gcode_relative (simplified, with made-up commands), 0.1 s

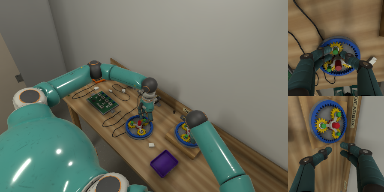R 557 -286 143, 55 -5 -84, 84 3 55, 21, tips 0 -19 146, 12 19 146, -12 19 147. L 506 -7 50, 1 0 -100, -27 -96 0, 21, tips 0 19 145, 12 -19 147, -12 -18 147. Base. Camera 11 -365 782, 58 45 -68, 67 -73 9

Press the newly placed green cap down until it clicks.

T1 G91 G1 X0.0 Y0.0 Z0.0 A0.0 B0.0 C0.0 S20.7
T2 G91 G1 X0.8 Y4.0 Z2.1 A0.0 B0.0 C0.0 S20.6
